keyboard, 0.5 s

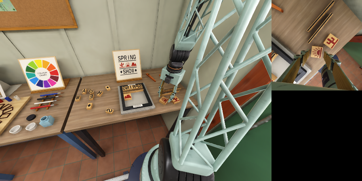R 231 524 493, 0 100 0, 75 0 -67, 68. Base. Head -29 43. Camera 584, 0 68 73, 100 0 0

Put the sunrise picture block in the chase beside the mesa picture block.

> f17 w1
